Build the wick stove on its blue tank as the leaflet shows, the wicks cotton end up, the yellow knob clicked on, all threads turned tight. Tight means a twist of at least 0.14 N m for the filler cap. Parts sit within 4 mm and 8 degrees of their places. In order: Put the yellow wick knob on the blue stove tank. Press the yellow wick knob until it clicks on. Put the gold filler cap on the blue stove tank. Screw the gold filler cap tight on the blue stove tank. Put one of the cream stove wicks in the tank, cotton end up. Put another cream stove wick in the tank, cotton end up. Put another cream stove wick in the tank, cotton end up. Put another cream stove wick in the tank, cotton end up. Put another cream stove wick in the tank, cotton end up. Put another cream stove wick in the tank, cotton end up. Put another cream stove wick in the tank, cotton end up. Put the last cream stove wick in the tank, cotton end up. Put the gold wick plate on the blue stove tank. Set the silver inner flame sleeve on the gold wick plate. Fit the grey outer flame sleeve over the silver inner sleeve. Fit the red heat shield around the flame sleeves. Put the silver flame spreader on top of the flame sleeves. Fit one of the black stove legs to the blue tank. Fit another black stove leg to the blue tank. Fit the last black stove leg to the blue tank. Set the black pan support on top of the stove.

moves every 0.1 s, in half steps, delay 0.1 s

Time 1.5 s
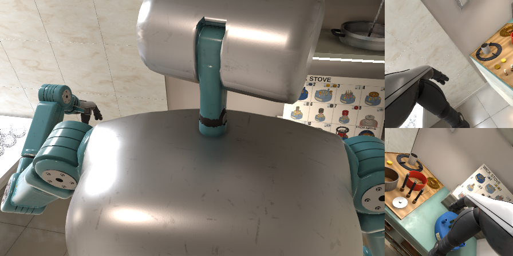C538 R584671407500600500511500599096t515488623i521606624m504606625e599645317 L402646441500600500489500401096t515512623i521394624m504394625e391631354

hold
R491502514500498500500
R475506536500494500500
R458510560500492500500
R447514575500488500500
R437516578500486500500
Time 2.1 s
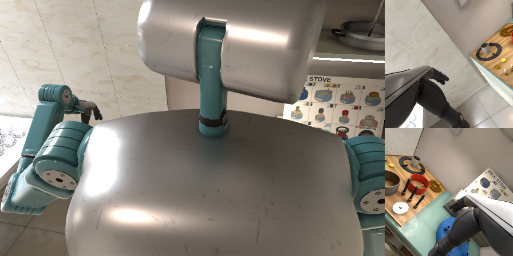C538 R576673419500600500505500600096t515488623i521606624m504606625e595647329 L402646441500600500489500401096t515512623i521394624m504394625e391631354

R427518572502486501500
R418518561502486501500
R412520548500484500500
R406522533500480500500
R401522517502480501500
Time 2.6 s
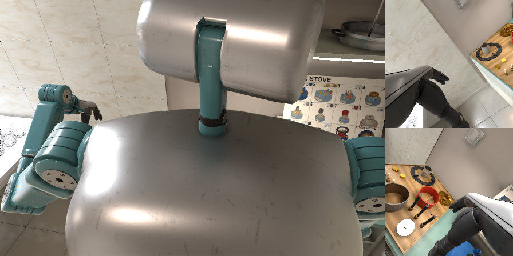C538 R556678433500600499492501600096t515488623i521606624m504606625e585648343 L402646441500600500489500401096t515512623i521394624m504394625e391631354

R411518506502482501500
R427514496502486501500e485498514
R455510495502490501500e504494512
R484506499e506496506
R498502499499500502500
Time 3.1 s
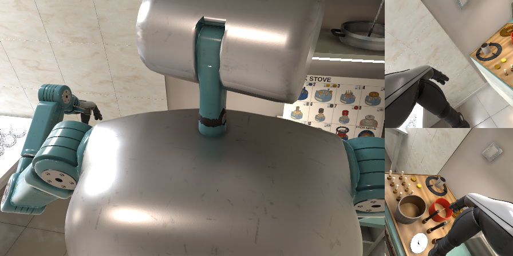C538 R538682433501600500479500598096t515488623i521606624m504606625e579648348 L402646441500600500489500401096t515512623i521394624m504394625e391631354

hold
hold
B502503498
R500500500 B508512492
B515523485
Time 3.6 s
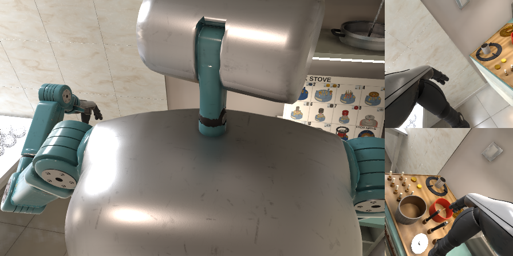C538 R538682434500600500480500598096t515488623i521606624m504606625e578648348 L402646442500600500489500401096t515512623i521394624m504394625e391631355

B522533478
B528541473
B532547469
B534550467
B534549467
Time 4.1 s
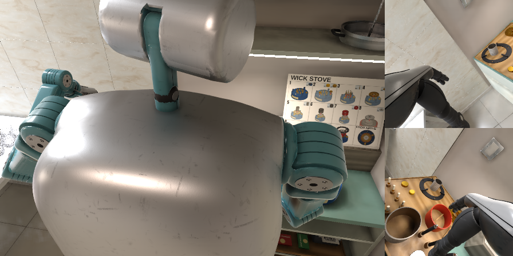C538 R528682449500600500491500600096t515488623i521606624m504606625e559648359 L394646472500600500478500402096t515512623i521394624m504394625e373631387

B531546469
B528541473
B523534478
B516524484
B508513491
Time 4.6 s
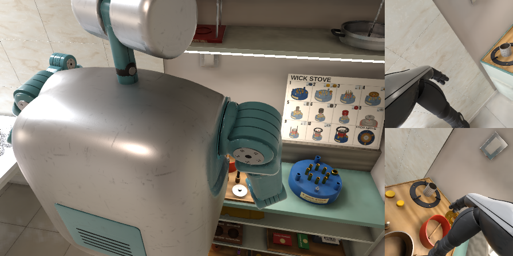C538 R521682463500600500500500600096t515488623i521606624m504606625e545648370 L390647498500600500469500405096t515512623i521394624m504394625e362631413

hold
hold
hold
hold
hold
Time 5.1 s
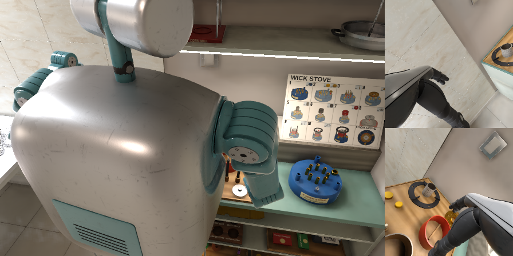C538 R521682463500600500501500600096t515488623i521606624m504606625e543648371 L390646500500600500468500405096t515512623i521394624m504394625e361631417

hold
hold
hold
hold
hold
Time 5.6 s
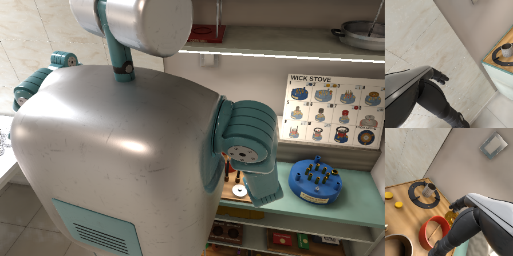C538 R521682463500600500501500600096t515488623i521606624m504606625e542648371 L390646500500600500468500405096t515512623i521394624m504394625e361631418

R500498500e501508503 L500498500e499506504
Re502514505 Le497508508
Re502516505 Le497510508
Re502516505 Le497510508
Re502518507 Le497512509
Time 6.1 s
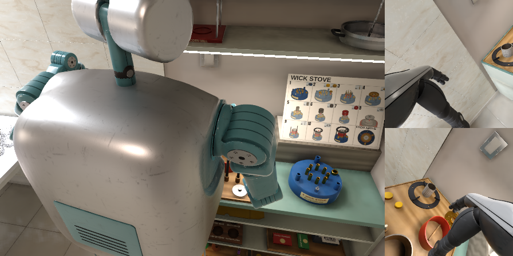C538 R521682463500600500501500600096t515488623i521606624m504606625e543651372 L390646500500600500468500405096t515512623i521394624m504394625e361633419

Re504522508 Le496514511
Re505524510 Le495516513
Re504526512 Le497518514
Re504528514 Le497520516
Re503532516 Le496520518
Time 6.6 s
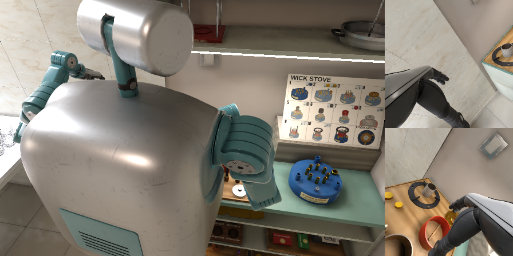C538 R521682463500600500501500600096t515488623i521606624m504606625e544656374 L390646500500600500468500405096t515512623i521394624m504394625e360637422

R500498500e503532516 L500498500e495520520
Re504532518 Le495520520
Re504534520 Le495520521
Re503536522 Le497522522
Re502534524 Le497522522
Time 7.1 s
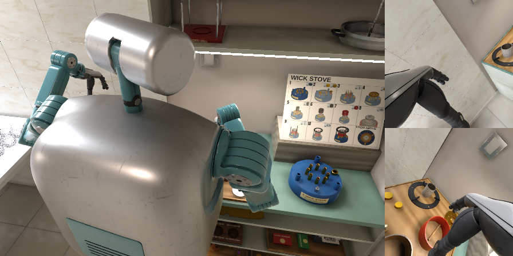C538 R521681463500600500501500600096t515488623i521606624m504606625e545665378 L390646500500600500468500405096t515512623i521394624m504394625e358642427

Re502534524 Le497520522
Re502532526 Le497518522
Re504532527 Le497518522
Re503532528 Le497518522
Re502532530 Le497518522
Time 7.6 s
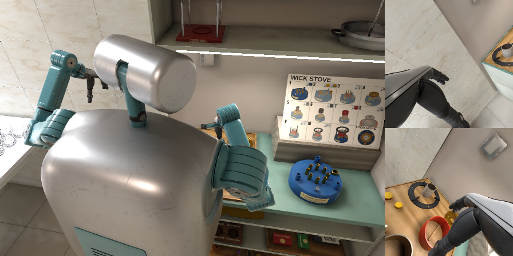C538 R521681463500600500501500600096t515488623i521606624m504606625e545674385 L390646500500600500468500405096t515512623i521394624m504394625e357648432

Re502530530 Le499516523
Re500528530 Le499516523
Re500528532 Le499514521
Re500528532 Le499516521
Re501526534 Le499514521
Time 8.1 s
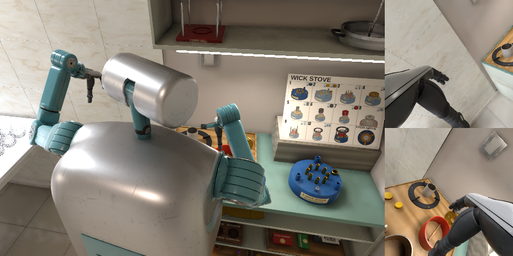C538 R521681463500600500501500600096t515488623i521606624m504606625e546682393 L390646500500600500468500405096t515512623i521394624m504394625e357652438

Re505524535 Le499514521
Re526514536 Le501514522
Re552500535 Le501514522
Re565488533 Le501514522
Re561486532 Le500512519
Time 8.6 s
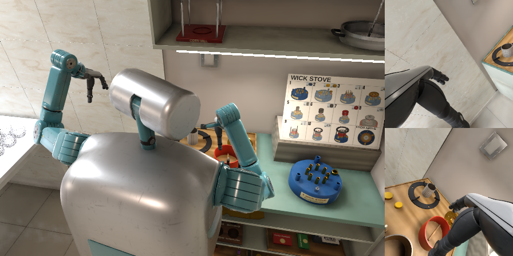C538 R521681463500600500501500600096t515488623i521606624m504606625e551687402 L390646500500600500468500405096t515512623i521394624m504394625e357656444

Re548490531 L500502500e497508516
R500502500e539492528 Le495506513
Re532492524 Le495504509
Re526492517 Le494500506
Re521492513 Le494500504
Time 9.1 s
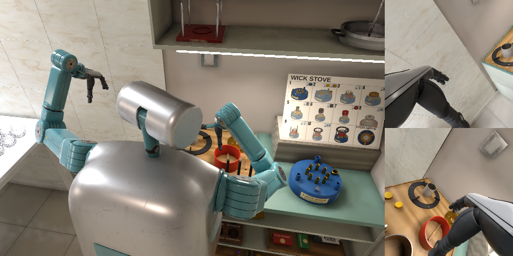C538 R521681463500600500501500600096t515488623i521606624m504606625e563684410 L390646500500600500468500405096t515512623i521394624m504394625e356658448

Re517494512 Le495502502
hold
Re510498508 Le497502501
R500502500 L500502500
hold
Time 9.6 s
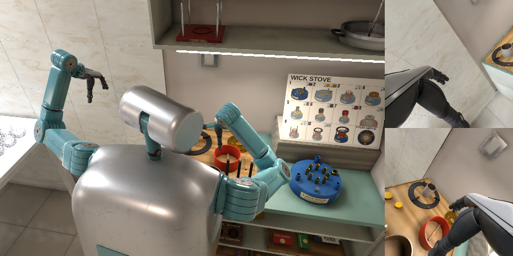C538 R521681463500600500501500600096t515488623i521606624m504606625e567682413 L390646500500600500468500405096t515512623i521394624m504394625e355658449

hold
R500500500
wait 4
Ri501500500m501500500
Ri502500500m502500500
Ri502500500
hold
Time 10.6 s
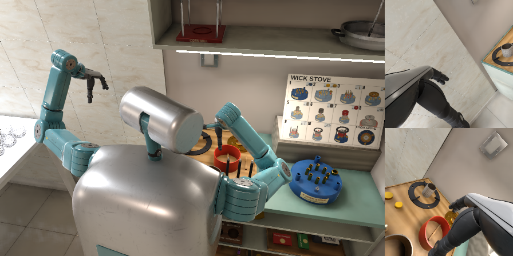C538 R521682463500600500501500600096t515488623i523606624m506606625e568682413 L390646500500600500468500405096t515512623i521394624m504394625e355658449

hold
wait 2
R497496527500496500500t500503501i501493501m500496500e512476508
R493492557500494500500t500509501i501488501m500491500e518452517
R487500580500490500500t500511501i500486501m500488500e514442522
R477512592500488500500t500512500i500488500m500488500e495452526
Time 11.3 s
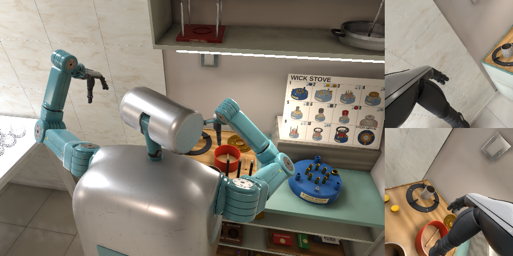C538 R520681471500600500498500600089t515494624i524596626m506600625e569677415 L390646500500600500468500405096t515512623i521394624m504394625e355658449

R463526589502488501500t500511500i500489500m500488500e470478532
R447538579502488501500t500512500i500489500m500488500
R435552554502488501500t500513500i500495500m500488500
R426562530502488501500t500510500i500495500m501495500
R423568501502486501500t500504500i500496500m501495500
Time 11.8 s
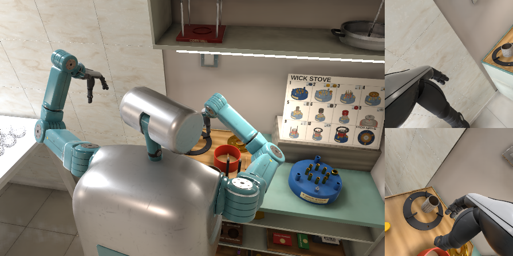C538 R507690490500600499487501599054t515512624i524581626m506581625e561672423 L390647500500600500468500405096t515512623i521394624m504394625e355658449

R424570480502486501500t500503500m500497500
R429570467502488501500t500505499i500497499m500496499
R436572459502488501500t500501500i500499500m500498500
R442576455500488500500
R450578455500488500500i500501500
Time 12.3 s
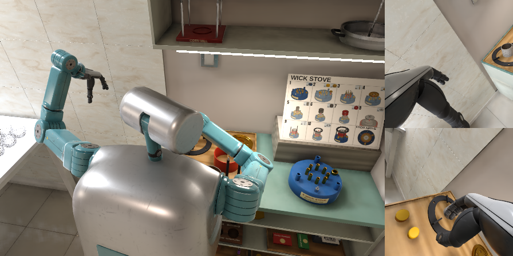C538 R488709483500600500475500597045t515517624i524577625m507577625e553683422 L390646500500600500468500405096t515512623i521394624m504394625e355658449

R467570466500490500500e496534480
R482558479499492502500e502522482
R492534491e502512488
R499512497500498500500e499506496
hold
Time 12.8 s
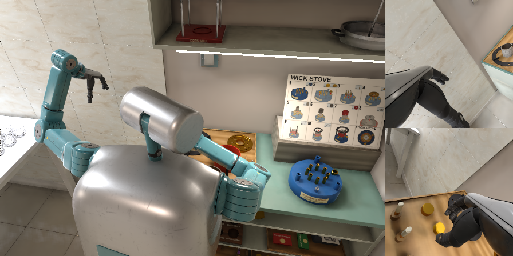C538 R482723476500600500469500595046t515516624i524577625m507577625e551691417 L390646500500600500468500405096t515512623i521394624m504394625e355658449

hold
R500512500t500503500i500498500m500497500
R503526499t500505500i500496500m500495500
R503534499t500505500i500496500m500495500
R500530500t500505500i500496500m500496500
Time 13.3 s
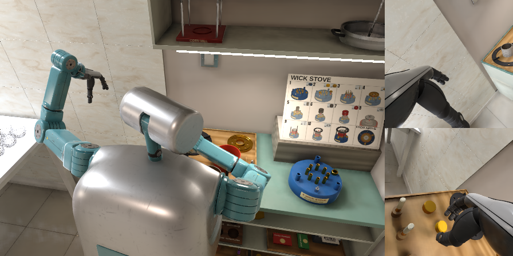C538 R482727476500600500468500595040t515519624i524575625m507573625e551693416 L390646500500600500468500405096t515512623i521394624m504394625e355658449

R500516500i500499500
R500506500t501511498i499495500m500495499
Rt500502499i500499500m500499499
Rt500498500i500499500m500501500
Rt499495501
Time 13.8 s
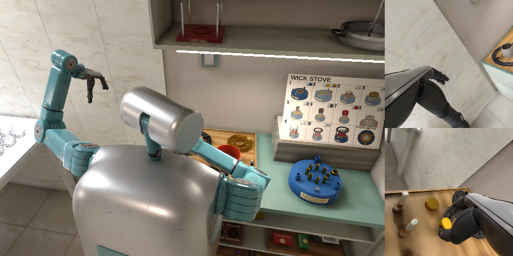C538 R482730476500600500468500595029t516526624i523571625m507569625e551695415 L390646500500600500468500405096t515512623i521394624m504394625e355658449

Rt499500501i500498500m500498501
Rt500508500i500492500m500492500
Rt500503500i500497500m500498500
Rt501507499i500497500m500497499
Rt501513497i499495499m499495498
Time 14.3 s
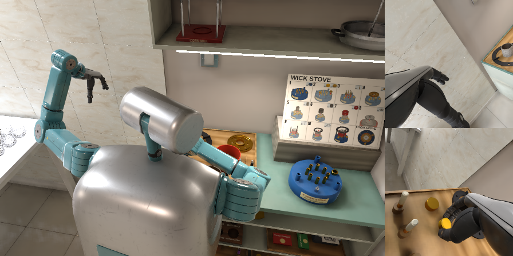C538 R482730476500600500468500595024t515527624i524567625m507567625e551695415 L390646500500600500468500405096t515512623i521394624m504394625e355658449

Rt502520494i499491498m499491497
Rt501517494i499491497
Rt501518495i499489497m500490497
R500496500t501517495
R500472500
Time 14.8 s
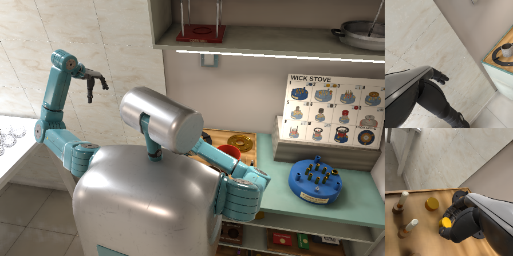C538 R482730476500600500468500595020t516530624i524566625m506565625e551695415 L390646500500600500468500405096t515512623i521394624m504394625e355658449

R504446499t501518494i498491497
R526430498499494502500
R554428497500488500500
R580436496500484500500
R592450491498484499500e577462473
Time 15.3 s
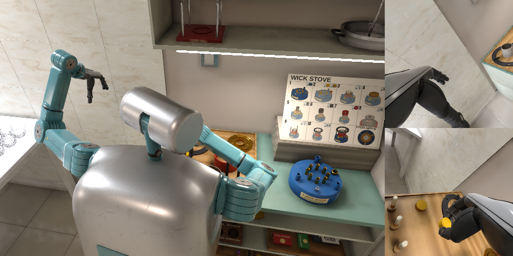C538 R490715476500600500463500593020t516530624i523565625m506565625e557689416 L390646500500600500468500405096t515512623i521394624m504394625e355658449

R599460490498484499500e579464461
R600468486500484500500e576470452
R601472482500486500500
R603476478498486499500
R603478476498484499500
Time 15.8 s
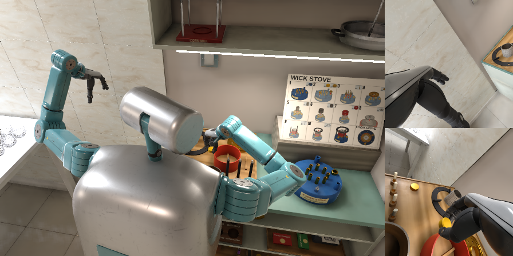C538 R517705472500600500450500587020t516530624i523565625m506565625e577681405 L390646500500600500468500405096t515512623i521394624m504394625e355658449

R602482474500484500500
R603486470500484500500
R602488467498486499500
R601488465498486499500
R599490464500484500500
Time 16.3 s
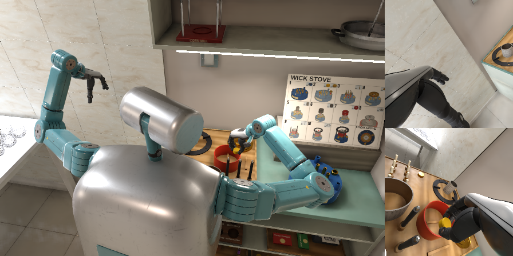C538 R544701465500600500438500579020t516530624i523565625m506565625e591674388 L390646500500600500468500405096t515512623i521394624m504394625e355658449

R600494462500484500500t500518494
R599496458498484499500
R598496455498484499500
R598498455498484499500
R597500453500484500500
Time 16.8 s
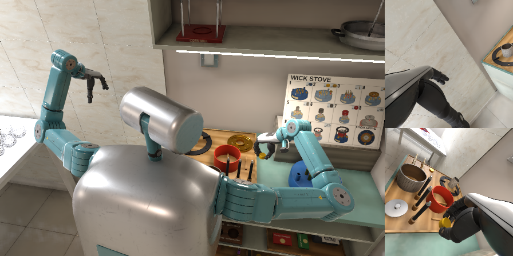C538 R573699453500600500426500568020t515530624i523565625m506565625e598667370 L390646500500600500468500405096t515512623i521394624m504394625e355658449

R593502450500484500500
R592504447499486497500
R593506445499486497500
R592508443498484499500
R588510439498484499500
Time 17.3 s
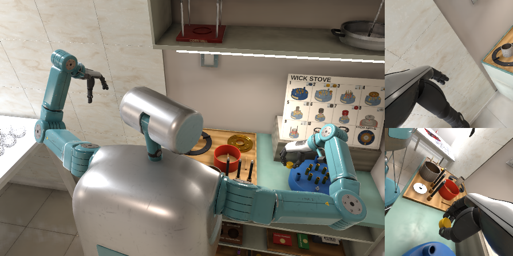C538 R596700440500600500418500558020t515530624i523565625m506565625e599664362 L390646500500600500468500405096t515512623i521394624m504394625e355658449

R585512436498484499500e503484486
R581514437500484500500
R568516445501488498500
R548516457499490497500
R525510477
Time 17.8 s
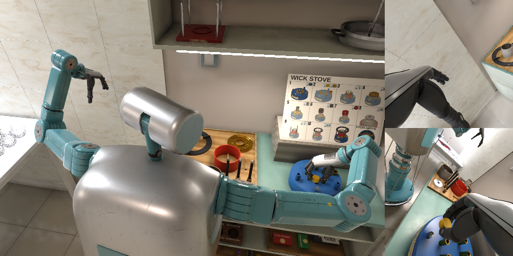C538 R616703424499600501412499547020t515530624i523565625m506565625e600661359 L390646500500600500468500405096t515512623i521394624m504394625e355658450

R508504494
hold
hold
Rt501521493i499489497m500489495
R497504503t501526490i498487496m500487494
R494508504t501527490i498486496
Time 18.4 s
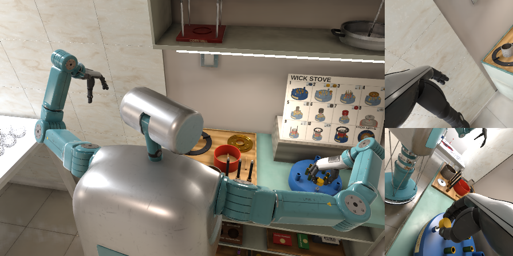C538 R619704423500600500411500545020t515530624i524565625m506564625e600661360 L390646500500600500468500405096t515512623i521394624m504394625e355658450

R494510504t502527489m499487494
R496510505
R499510504
R499510502
R500510500
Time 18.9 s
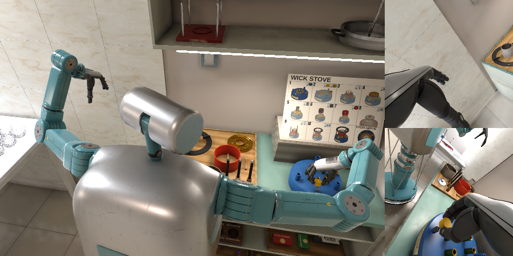C538 R617707424500600500411500545019t514531624i524565625m506565625e599662360 L390646500500600500468500405096t515512623i521394624m504394625e355658450

R500510500
R500510500
R500512500
R500512500
R500510500
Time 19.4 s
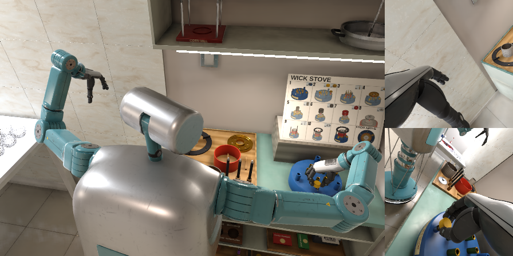C538 R617710424500600500411500545019t514531624i524565625m506565625e599663360 L390646500500600500468500405096t515512623i521394624m504394625e355658450

R500512500
R500516500
R500520500
R500524500
R501526498
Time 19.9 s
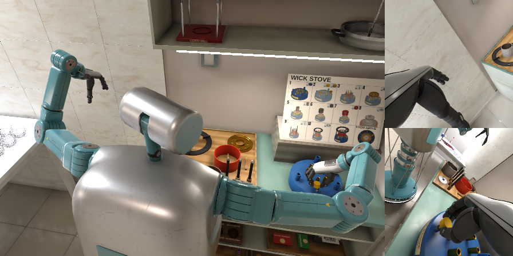C538 R617710424500600500411500545019t514531623i524565625m506565625e599663360 L390647500500600500468500405096t515512623i521394624m504394625e355658450

R501526498
R501524498t505527490
hold
hold
R500508500t506525491i498488496
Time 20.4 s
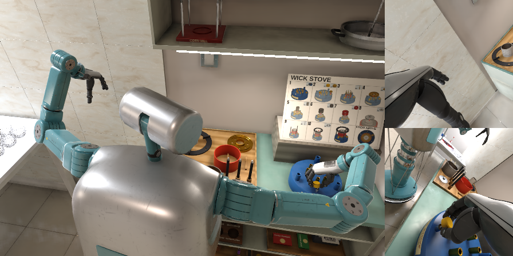C538 R617712424500600501411500545019t512531623i524565625m506566625e599664360 L390647500500600500468500405096t515512623i521394624m504394625e355658450

R500496500t505523492i498489496m500488495
R501492498506498502500t505522493i498490497m500489496
R502490494514500503500t504521493
R503490492520500505500t503520493i498490497m500490496
R503494492524500504500t502519494i498490497m500491497
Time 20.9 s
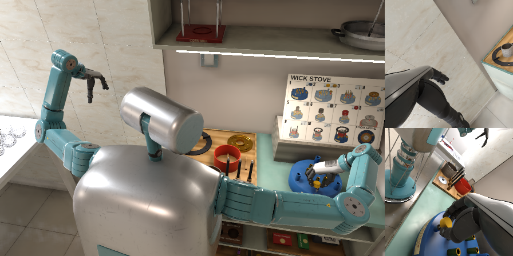C538 R618710424499600504411497545019t514531624i524565625m506565625e599663358 L390646500500600500468500405096t515512623i521394624m504394625e355658450

R504498493526500505500i498491497
R505496491526500505500t501519494
R503498492524500504500
R502498494520500503500
hold
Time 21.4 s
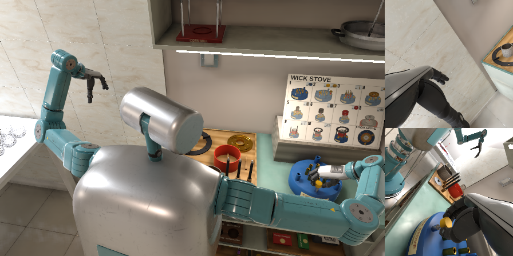C538 R618709422495596527411484543020t514531624i524565625m506565625e599659350 L390646500500600500468500405096t515512623i521394624m504394625e355658450

R503500499504500501500
hold
hold
R500500500498500499500t501518494i499492498m500492497
R499502502492500499500
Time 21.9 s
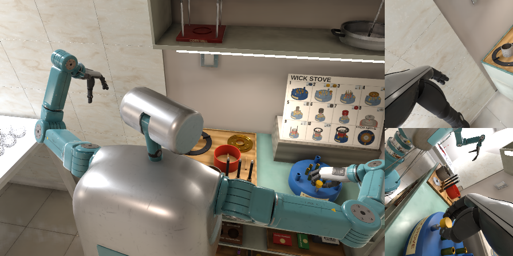C538 R619709422494595532411481542020t514531624i524565625m506565625e599658348 L390646500500600500468500405096t515512623i521394624m504394625e355658450

R499502502488500498500
R499502502484500499500
R499502504484500499500
R499504504486500497500
R499506502488500498500
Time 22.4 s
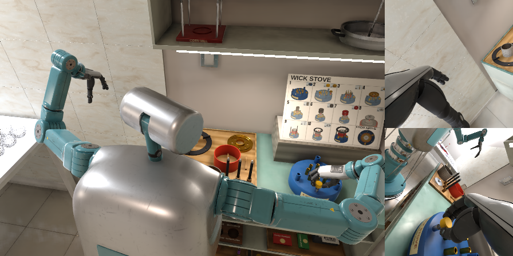C538 R619709422495598521411487544020t513531624i524565625m506565625e599660352 L390646500500600500468500405096t515512623i521394624m504394625e355658450

R500508500
R500510500
R500512500
R500512500
R500514500498500499500
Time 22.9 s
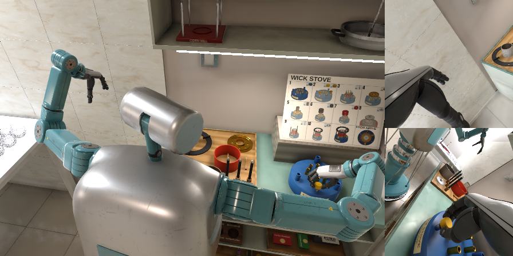C538 R619711422496599516411490544020t513531624i524565625m506566625e599662354 L390646500500600500468500405096t515512623i521394624m504394625e355658450

R500500500500500500500
R499498502500500500500
R499502502
hold
hold
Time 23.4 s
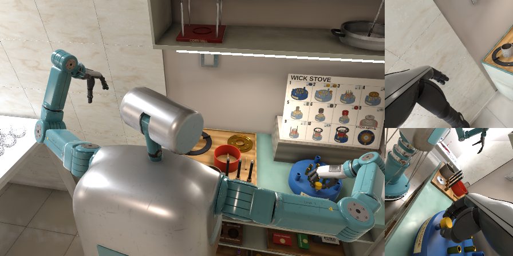C538 R619711422497599516411490544020t512531624i524565625m506566625e599662354 L390646500500600500468500405096t515512623i521394624m504394625e355658450

hold
Rt501520493i498491497m500490496
R499504502t502523492i498489497m499488496
R499506502
Rt503523491
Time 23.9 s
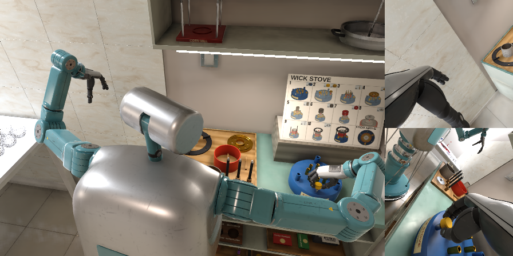C538 R619711422497599516411490544019t512531623i524565625m506566625e599662354 L390646500500600500468500405096t515512623i521394624m504394625e355658450

R499506502m500488495
hold
hold
R500502500
hold
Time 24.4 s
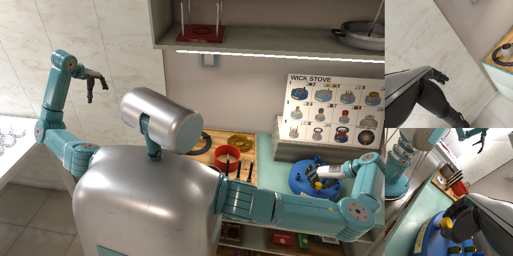C538 R619711422497599516411490544019t512531623i524565625m506565625e599662354 L390646500500600500468500405096t515512623i521394624m504394625e355658450

R499502502
R497500501
R497502501
R497506501
hold
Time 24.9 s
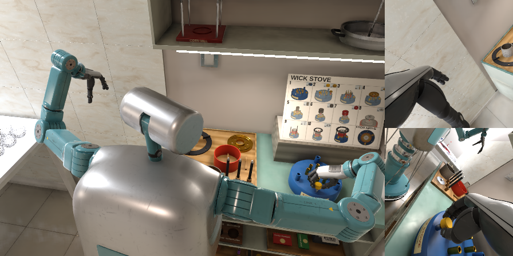C538 R618711422497599516411490544019t512531623i524565625m506565625e599662353 L390646500500600500468500405096t515512623i521394624m504394625e355658450

R499506502
hold
R499502504
R499502502
R499506502
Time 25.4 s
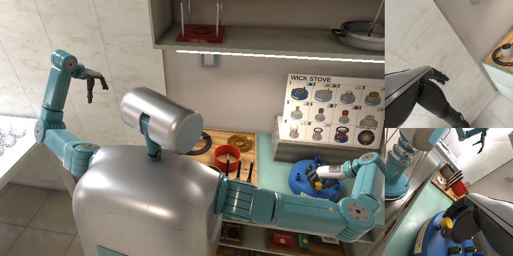C538 R618711422497599516411490545019t511531623i524564625m506565625e599662354 L390646500500600500468500405096t515512623i521394624m504394625e355658450

R500506500
R500508500
hold
R501506503
R503504503
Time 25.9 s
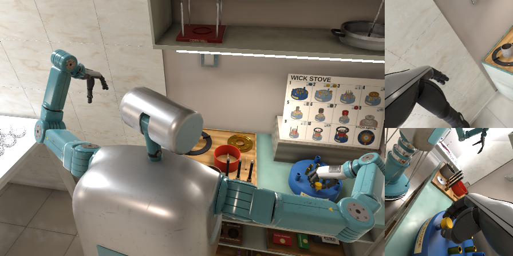C538 R619711422497599516411490544019t511531623i524564625m506565625e599662353 L390646500500600500468500405096t515512623i521394624m504394625e355658450

R501504503
R500506500
hold
R500506500
R499504502
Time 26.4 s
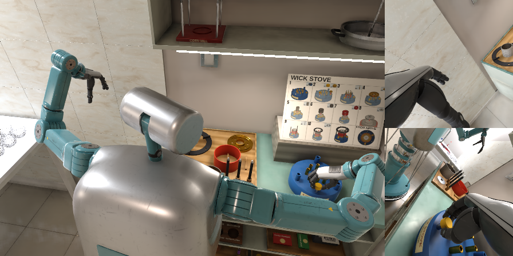C538 R619712422497599516411490544019t511531623i524565625m506565625e599662354 L390646500500600500468500405096t515512623i521394624m504394625e355658450

R500506500t504524492
R500508500
R500510500
R500512500
hold
